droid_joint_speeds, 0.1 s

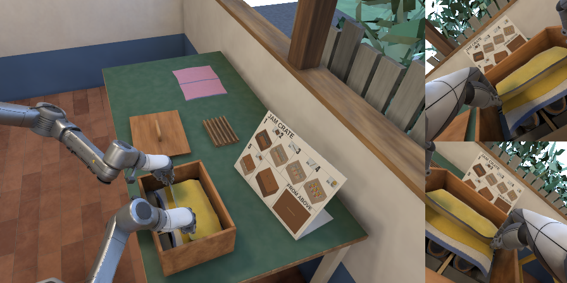R joints 39 31 -59 95 4 -68 72, 697 -108 138, 17 0 -98, 98 0 17, 0, tips 18 47 135, 17 60 136, 7 48 68, -11 47 60. L joints 40 32 -62 96 5 -68 75, 696 109 138, 17 0 -99, -99 0 -17, 0, tips 18 -49 135, 17 -62 137, 7 -49 68, -11 -46 60. Torso joints 832. Base. Camera 552 -642 1046, 29 67 -68, 93 -37 2

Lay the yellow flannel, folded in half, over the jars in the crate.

[-0.06, -0.01, -0.03, 0.00, -0.20, 0.04, 0.06, 1.00, 0.000, 0.000, 0.000, 0.000, 0.000, 0.000, 0.000, 0.000, 0.000, 0.000, 0.000, 0.000, -0.08, -0.01, -0.01, 0.00, -0.21, 0.06, 0.08, 0.99, 0.000, 0.000, 0.000, 0.000, 0.000, 0.000, 0.000, 0.000, 0.000, 0.000, 0.000, 0.000, 0.000, 0.000, 0.000, 0.00]
